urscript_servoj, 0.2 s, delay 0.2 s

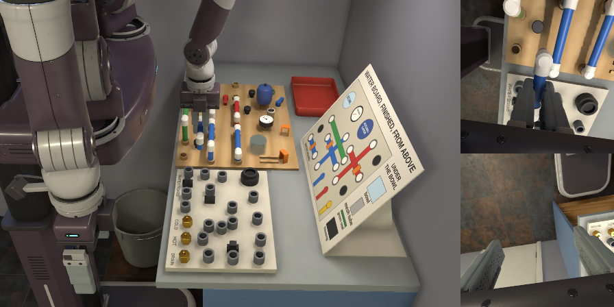R joints 80 3 34 137 -1 6 -79, 94 -381 247, 0 0 -100, 0 100 0, 94. L joints -21 37 32 131 3 -19 -73, 245 121 134, 0 2 -100, 100 -2 0, 14. Torso joints 928. Base. Camera 278 -832 828, 4 77 -63, 100 -2 4
servoj([1.3969, 0.0469, 0.5992, 2.3886, -0.0212, 0.1058, -1.3758]) # right
rq_move(0) # right
servoj([-0.3639, 0.6452, 0.5537, 2.2850, 0.0464, -0.3363, -1.2665]) # left
rq_move(218) # left
set_torso([0.928])
set_base([0.000, 0.000, 0.0000])

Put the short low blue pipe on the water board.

servoj([1.3968, 0.0456, 0.5989, 2.3910, -0.0127, 0.1058, -1.3842]) # right
servoj([-0.7526, 0.7823, 0.5604, 2.1239, -0.0041, -0.3194, -0.8316]) # left
rq_move(255) # left
set_base([0.000, 0.000, -0.0002])
